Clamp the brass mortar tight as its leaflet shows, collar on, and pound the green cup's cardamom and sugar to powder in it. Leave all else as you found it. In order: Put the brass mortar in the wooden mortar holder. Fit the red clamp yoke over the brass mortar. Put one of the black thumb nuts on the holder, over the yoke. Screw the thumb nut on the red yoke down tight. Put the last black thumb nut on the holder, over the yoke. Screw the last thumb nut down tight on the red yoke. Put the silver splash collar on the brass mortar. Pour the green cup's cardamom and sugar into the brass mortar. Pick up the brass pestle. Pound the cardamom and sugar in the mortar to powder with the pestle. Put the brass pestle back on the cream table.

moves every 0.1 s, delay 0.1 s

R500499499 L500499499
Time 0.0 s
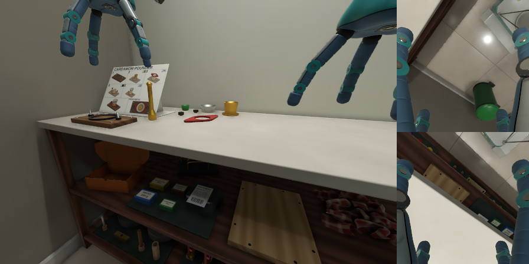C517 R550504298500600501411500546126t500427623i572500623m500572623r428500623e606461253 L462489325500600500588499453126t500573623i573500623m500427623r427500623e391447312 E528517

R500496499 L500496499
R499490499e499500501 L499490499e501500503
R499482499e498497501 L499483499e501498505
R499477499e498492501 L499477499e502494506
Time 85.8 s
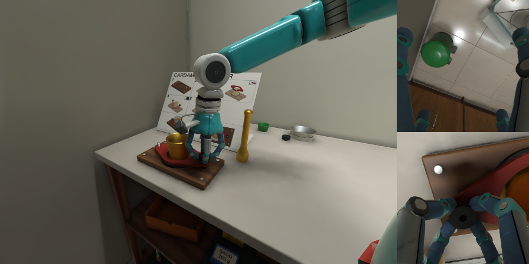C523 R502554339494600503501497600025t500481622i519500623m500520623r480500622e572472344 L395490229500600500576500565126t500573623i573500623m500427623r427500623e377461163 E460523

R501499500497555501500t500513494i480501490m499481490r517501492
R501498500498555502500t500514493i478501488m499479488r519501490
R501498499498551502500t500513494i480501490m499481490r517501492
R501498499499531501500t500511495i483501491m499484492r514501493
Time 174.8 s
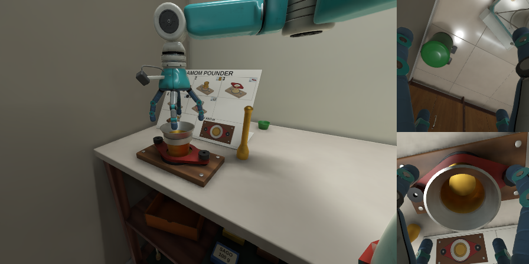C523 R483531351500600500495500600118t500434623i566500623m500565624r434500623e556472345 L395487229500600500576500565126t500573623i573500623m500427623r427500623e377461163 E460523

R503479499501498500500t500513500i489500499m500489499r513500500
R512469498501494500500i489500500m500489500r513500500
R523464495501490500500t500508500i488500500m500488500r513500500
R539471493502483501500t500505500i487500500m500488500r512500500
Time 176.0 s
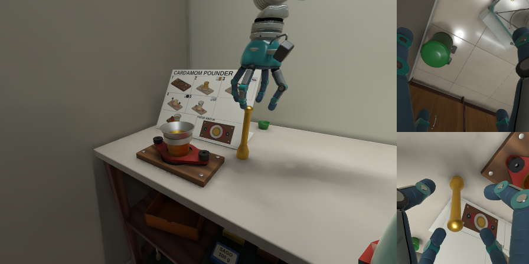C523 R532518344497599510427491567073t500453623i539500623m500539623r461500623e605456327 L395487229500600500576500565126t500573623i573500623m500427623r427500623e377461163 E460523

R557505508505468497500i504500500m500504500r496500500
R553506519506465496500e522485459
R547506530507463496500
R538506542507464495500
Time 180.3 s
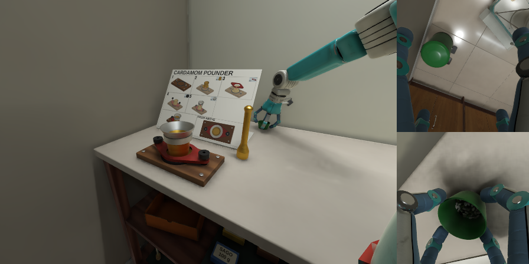C523 R575559420489594532454524415054t500467623i534500623m500534623r466500623e593480337 L395487229500600500576500565126t500573623i573500623m500427623r427500623e377460164 E460523

Rt500503500i495500500m500498500r504500500
Rt500500499i498500500m500501500r499500500
Rt500505498i495500498m500493498r505500498
Rt500509497i489500496m500487496r511500497
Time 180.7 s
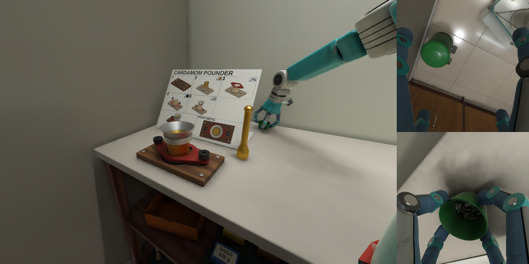C523 R576559420489594532454524415049t500470623i530500623m500532623r468500623e593480337 L395487229500600500576500565126t500573623i573500623m500427623r427500623e377460164 E460523

Rt500512496i485500494m500483494r516500495
Ri486500495
R500494500t500510497
R500485500
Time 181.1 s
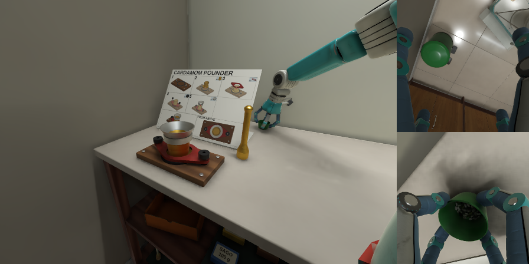C523 R575559420489594532454524415045t500472622i529500622m500530623r470500622e593480337 L395487229500600500576500565126t500573623i573500623m500427623r427500623e377460164 E460523

R500472500
R500458499
R500448499e508471494
R500442500
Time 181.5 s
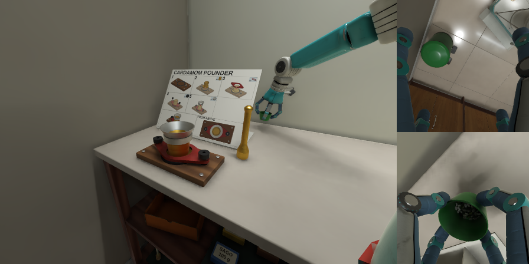C523 R575545420489594532454524415045t500472623i529500622m500530623r470500622e596474336 L395487229500600500576500565126t500573623i573500623m500427623r427500623e377460164 E460523

R500440500
R500440500
R500439499500501500500
R498439499500502500500
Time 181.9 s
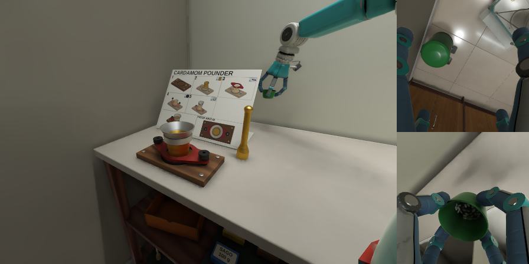C523 R575519420489594532454524415045t500472623i529500622m500530623r470500622e599463333 L395487229500600500576500565126t500573623i573500623m500427623r427500623e377460164 E460523

R491442495501506501500
R481447489501513501500
R470456482501521502500
R460468476501528504500e499486496
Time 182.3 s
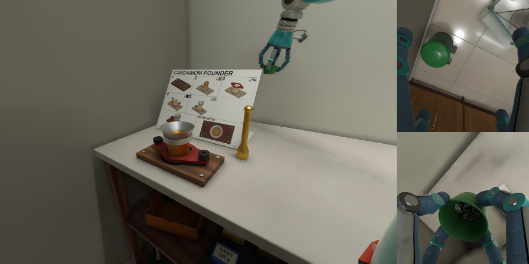C523 R571497418492594534445524420045t500472623i529500622m500530623r470500622e599456332 L395487229500600500576500565126t500573623i573500623m500427623r427500623e377460164 E460523

R453478472501533505500
R450484470501535505500
R449488470501536505500
R449489470500536506500
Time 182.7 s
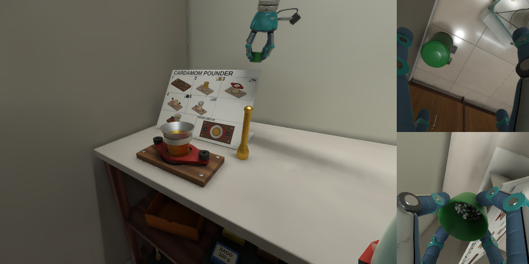C523 R549486404504593537410520461045t500472623i529500622m500530623r470500622e596452332 L395487229500600500576500565126t500573623i573500623m500427623r427500623e377461164 E460523

R449488470499536507500
R450488471499536508500e463492513
R450488471499536508500e460491511
R450488470498536508500e458494510
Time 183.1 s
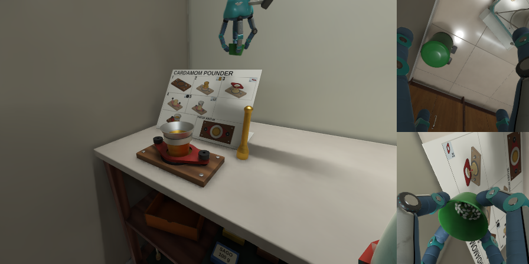C523 R527481391513594531401510513045t500472623i529500622m500530623r470500622e582449337 L395487229500600500576500565126t500573623i573500623m500427623r427500623e377461163 E460523

R450488470497535508500e457491506
R450489470497535509500e458485501
R451488470496535509500e458482497
R451487470496535509500e460486495
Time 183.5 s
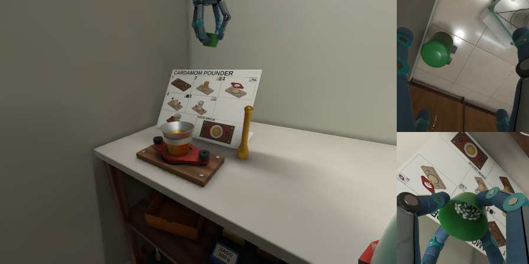C523 R508478379515597521417501556045t500472623i529500622m500530623r470500622e564445340 L395487229500600500576500565126t500573623i573500623m500427623r427500623e377460163 E460523

R451490471496535510500e462491495
R451495471495535511500
R456508473495532510500i486501496r514501496
R464527478495526508500i486501496r514501496
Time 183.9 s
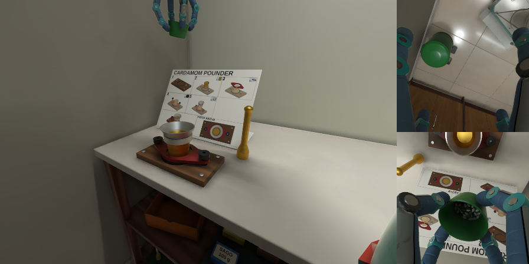C523 R483474364506600505462498593045t500472623i529500622m500530623r470500622e547440337 L395487229500600500576500565126t500573623i573500623m500427623r427500623e377461164 E460523

R476543485497517506500i486501496m500484495r514501496
R489553492499508503500i486501495r514501496
R498557497499503501500i486501495r514501496
R501558499i486501495r514501496
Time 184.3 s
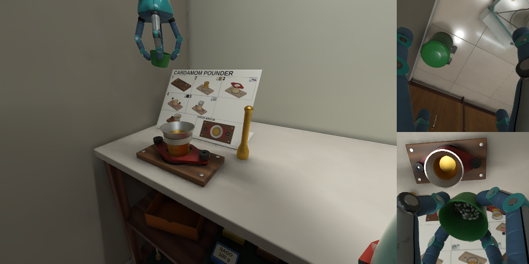C523 R474495358501600500483500599045t500472623i529500623m500530623r470500622e543448340 L395487229500600500576500565126t500573623i573500623m500427623r427500623e377460163 E460523

R502555499500500501500i486501495r514501496
R501551499i486501495r514501496
R501541499i486502495r514502495
R501528499i486502495r514502495
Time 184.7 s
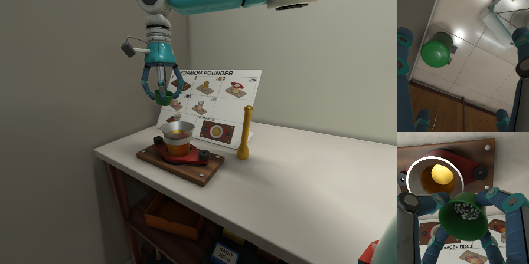C523 R474519358500600500484500599045t500472623i529500623m500530623r470500622e545460343 L395487229500600500576500565126t500573623i573500623m500427623r427500623e377460163 E460523

R501515499i486502495r514502495
R501505499i486502495r514502496
Ri486502495r514502496
Ri486502495r514502496
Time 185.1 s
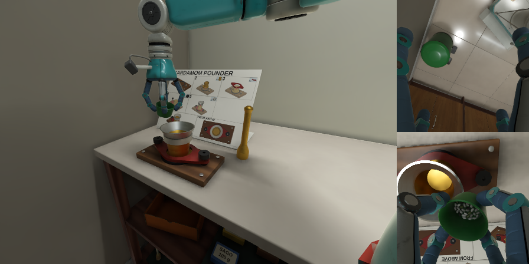C523 R474525358500600500484500599045t500472623i529500623m500530623r470500622e545465344 L395487229500600500576500565126t500573623i573500623m500427623r427500623e377460163 E460523

Ri486502495r514502496
Ri486502495r514502496
Ri486502495r514502495
R501499499503501503500i486502495r514502495
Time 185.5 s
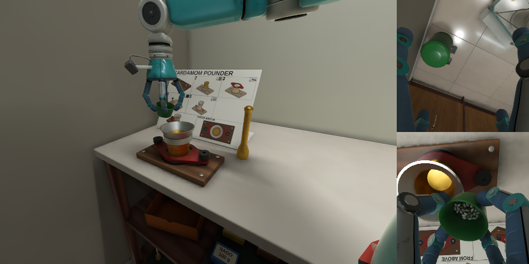C523 R474525358500600500484500599045t500472623i529500623m500530623r470500623e545465344 L395487229500600500576500565126t500573623i573500623m500427623r427500623e377461163 E460523

R502499498508501508500i486502495r514502495e518493501
R504500497512502513500i486502495r514502496
R504500496514503517500i486502495r514502496
R505501496516503521500i486502495r514502496
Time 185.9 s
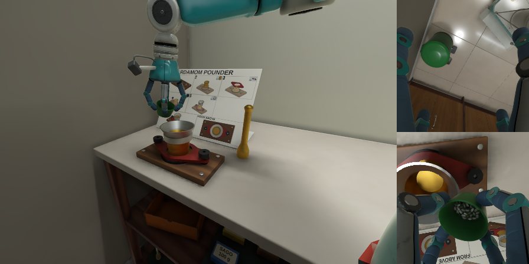C523 R474525358485598513488485598045t500472623i529500623m500530623r470500622e552462344 L395486229500600500576500565126t500573623i573500623m500427623r427500623e377460164 E460523

R506503496518503523500t500509497i486502495r514502496
R506503495519504524500i486502495r514502495
R505502495519504523500i486502495r514502495
R505500495519503522500i486502495r514502495
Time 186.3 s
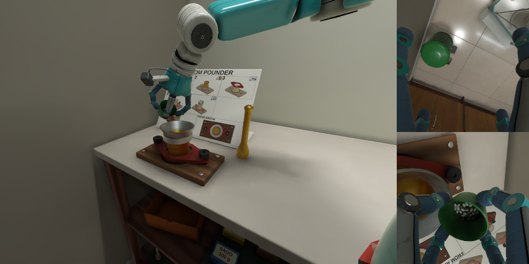C523 R476526357455580540503457590045t500472623i529500623m500530623r470500622e568464344 L395486229500600500576500565126t500573623i573500623m500427623r427500623e377460164 E460523

R505500496519503521500i486502495r514502496
R505500497519503520500i486502495r514502496
R504499496517501519500i486502495r514502496
R503498496515500517500i486502495r514502495e508526496
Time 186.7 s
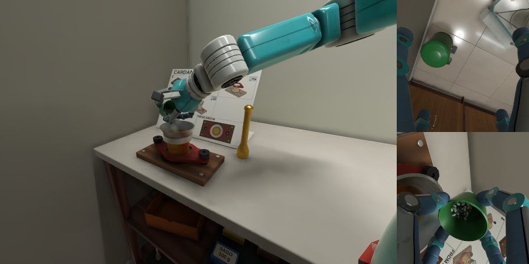C523 R478526356437549560523438575045t500472623i529500623m500530623r470500622e577476344 L395486229500600500576500565126t500573623i573500623m500427623r427500623e377460164 E460523

R503497497514500514500i486502495r514502495
R502496497512500511500i486502495r514502495
R502496497509500510500i486502495r514502496
R502495498508500509500i486502495r514502496
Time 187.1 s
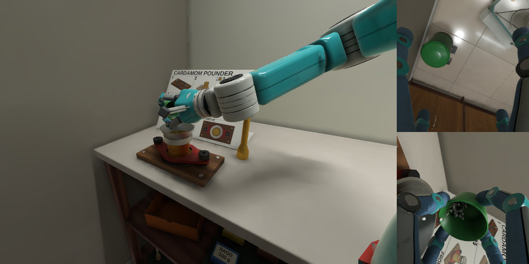C523 R479526355430526566535432564045t500472623i529500623m500530623r470500622e580487342 L395487229500600500576500565126t500573623i573500623m500427623r427500623e377461164 E460523

R503495498508500508500i486502495r514502496
R502495497509500508500i486502495r514502495
R502496497508500509500i486502495r514502495e499511498
R502497498508500509500i486502495r514502495e499511498
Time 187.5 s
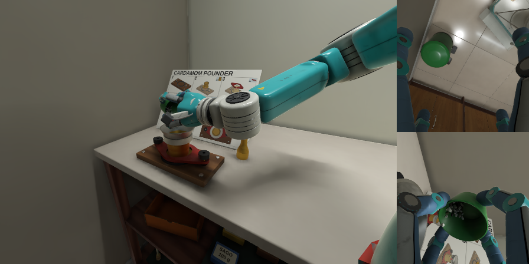C523 R479524354427506569546430555045t500472623i529500623m500530623r470500622e581493340 L395487229500600500576500565126t500573623i573500623m500427623r427500623e377461163 E460523

R502496498508500508500i486502495r514502496
R502496498508500508500i486502495r514502496
R502496498508500508500i486502495r514502496
R502497498508500508500i486502495r514502495
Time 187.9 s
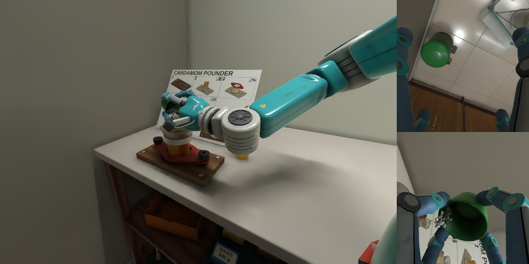C523 R480522353428489568555430546045t500472623i529500623m500530623r470500622e581498339 L395487229500600500576500565126t500573623i573500623m500427623r427500623e377461164 E460523

R502497499507500507500i486502495r514502495
R502498499506500506500i486502495r514502495
R501498498504500505500i486502495r514502496
R501498498502500503500i486502495r514502496
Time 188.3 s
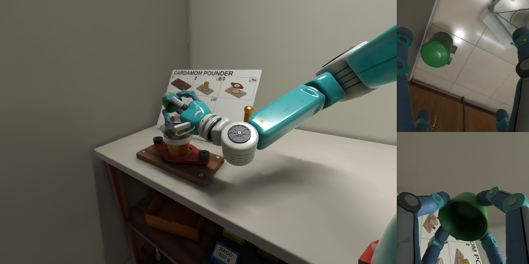C523 R481522353430475566562432540045t500472623i529500623m500530623r470500622e581503338 L395487229500600500576500565126t500573623i573500623m500427623r427500623e377461164 E460523

Ri486502495r514502496
Ri486503495r514503496
Ri486503495r514503496
Ri486503495r514503496
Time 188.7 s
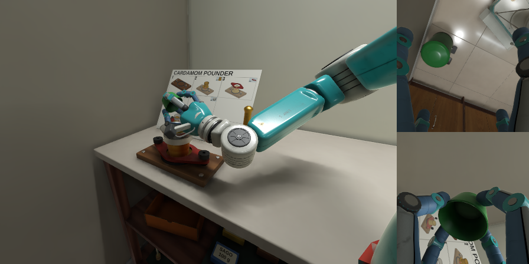C523 R481521352430473566563433539045t500472623i529500623m500530623r470500622e580504337 L395487229500600500576500565126t500573623i573500623m500427623r427500623e377461164 E460523

Ri486503495r514503496
Ri486503495r514503496
R500498501497500497500i486503495r514503496
R499497502492501491500i486503495r514503496
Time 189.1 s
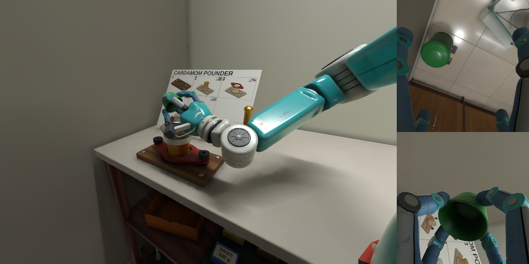C523 R481521352430474566562433540045t500472623i529500623m500530623r470500623e580504337 L395487229500600500576500565126t500573623i573500623m500427623r427500623e377461163 E460523

R497495503486501485500i486503495r514503495
R496495504481500480500i486503495r514503495
R495496504479499477500i486503495r514503495
R495497504478500476500i486503495r514503496
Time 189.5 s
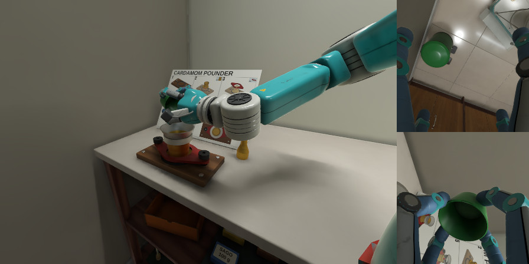C523 R479521354428507569545430555045t500472623i529500623m500530623r470500622e582495340 L395487229500600500576500565126t500573623i573500623m500427623r427500623e377461164 E460523

R495499505477500476500i486503495r514503496
R496499505477500477500i486503495r514503496
R496499505478501477500i486503495r514503496
R496499504478501477500i486503495r514503495
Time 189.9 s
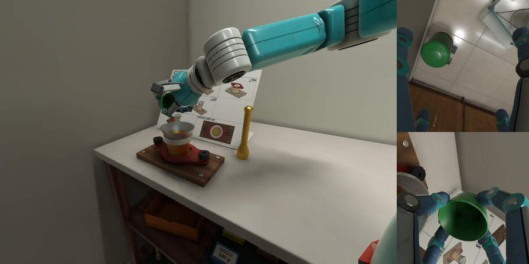C523 R477521357439553559521439577045t500472623i529500623m500530623r470500623e579477343 L395487229500600500576500565126t500573623i573500623m500427623r427500623e377461164 E460523

R496492504478500477500i486503495r514503495
R496482504478500477500i486503495r514503495
R497467502482500482500i486503495r514503496e477472500
R499450499i486503495r514503496e489470496
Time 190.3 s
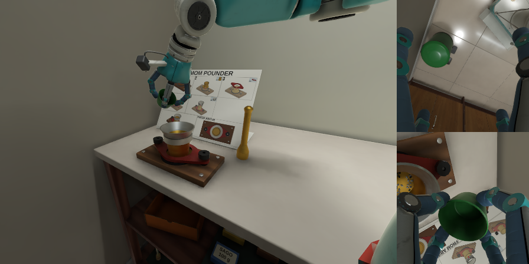C523 R475517358463585537504462592045t500472623i529500623m500530623r470500622e568465344 L395487229500600500576500565126t500573623i573500623m500427623r427500623e377461163 E460523

R500439498498500498500i486503495r514503496
R501436498i486503495r514503496
R501435500i486503495r514503496
R501436502500500499500t500508498i486503495r514503496
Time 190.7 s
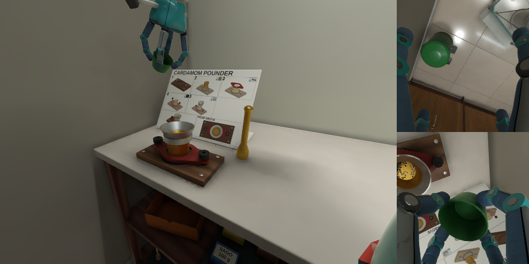C523 R475490358466588533503466594045t500472623i529500623m500530623r470500623e565452342 L395487229500600500576500565126t500573623i573500623m500427623r427500623e377460164 E460523

R505440509501496496500i486503495r514503495
R513446521504491491500i486503495r514503495
R521464534506485486500i486503494r514503495e494485495
R528487545507479481500i486503495r514503496e497494498
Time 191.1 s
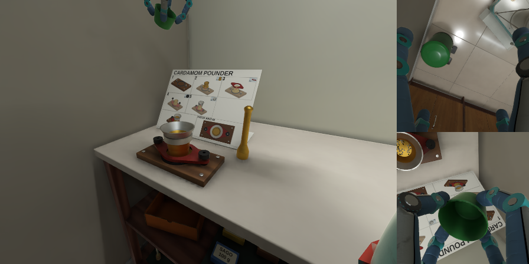C523 R479466364472590533490463592045t500472623i529500623m500530623r470500622e562444339 L395487229500600500576500565126t500573623i573500623m500427623r427500623e377461164 E460523

R532504551507475479500i486503495r514503496e499503501
R532512553507474479500t500509497i486503495r514503495e499506502
R533514551507473480500i486503495r514503495
R536515547506472481500i486503495r514503495
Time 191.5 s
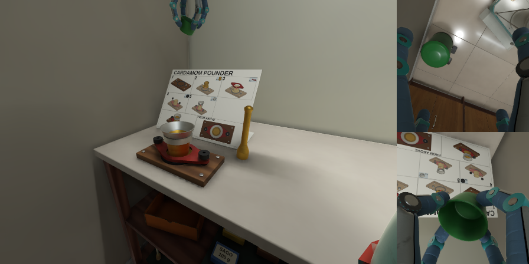C523 R493469387488593535447464577045t500472623i529500622m500530623r470500622e561443339 L395487229500600500576500565126t500573623i573500623m500427623r427500623e377461163 E460523

R541516544505470481500i486503495r514503495
R545516541504469481500i486503495r514503495
R548516535503468482500i486503495r514503495
R552515529502467483500i486503495r514503495
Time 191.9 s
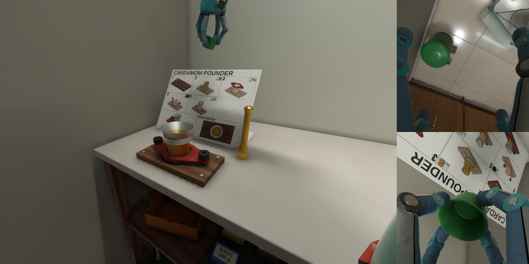C523 R511476406497592538411480542045t500472623i529500622m500530623r470500622e564448341 L395487229500600500576500565126t500573623i573500623m500427623r427500623e377460163 E460523

R556515524502467484500i486503495r514503495e529506497
R558515518500467485500i486503495r514503495e532505494
R560515512499467486500i486503495r514503495e534506493
R561514508498468487500i486503495r514503495
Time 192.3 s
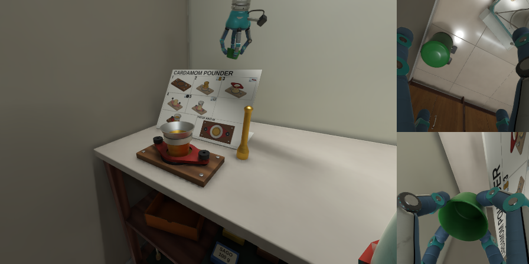C523 R536484417500592539400503494045t500472623i529500622m500530623r470500622e576451340 L395487229500600500576500565126t500573623i573500623m500427623r427500623e377461163 E460523

R561515505497468488500i486503495r514503495
R560517504496469490500i486503495r514503495
R556524504496471491500i486503495r514503495
R548534504496475493500i486503495r514503495
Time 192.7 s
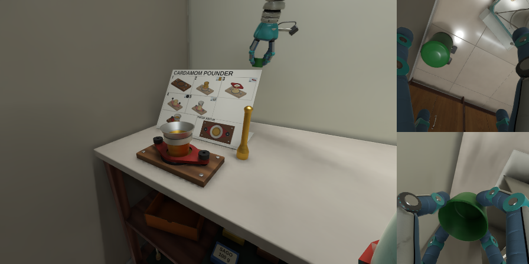C523 R559491420499594535413516453045t500472623i529500622m500530623r470500622e589454336 L395487229500600500576500565126t500573623i573500623m500427623r427500623e377461164 E460523

R536546502496481495500i486503495r514503495
R522555501498489497500i486503495r514503495
R510560500499494498500i486503495r514503495e504517501
R503561499i486503495r514503495e500517502
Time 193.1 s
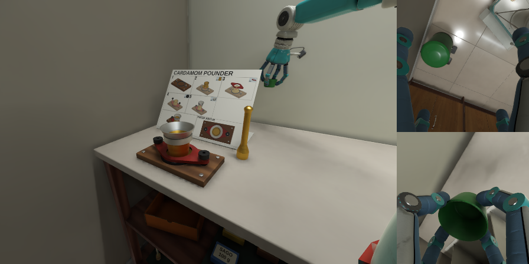C523 R576514421497595530432520429045t500472623i529500622m500530623r470500622e595461335 L395487229500600500576500565126t500573623i573500623m500427623r427500623e377461163 E460523

R500561499i486503495r514503495
R500561499i486503495r514503495
R501555499i486503495r514503495
R501545499i486503495r514503495
